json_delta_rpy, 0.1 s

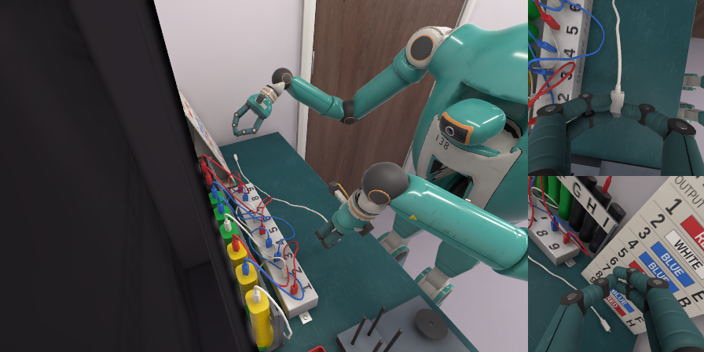R 531 -483 170, 83 15 -53, 48 -68 56, 0, tips 0 -5 144, 12 4 146, -12 3 146. L 492 -23 103, 4 -31 -95, -100 0 -4, 10, tips 0 15 129, 12 -13 131, -12 -11 130. Base. Camera 808 253 633, -34 -68 -65, -88 47 -4

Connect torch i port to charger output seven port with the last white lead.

{"right": {"position": {"x": -2.2, "y": -5.8, "z": -6.6}, "rotation": {"roll": -1.3, "pitch": 3.0, "yaw": 1.3}, "grip": 0.10, "thumb": {"thumb_x": 0.0, "thumb_y": -4.5, "thumb_z": 0.2}, "index": {"index_x": 0.0, "index_y": 3.8, "index_z": 0.1}, "middle": {"middle_x": 0.0, "middle_y": 4.7, "middle_z": 0.3}}, "left": {"grip": 0.00}}
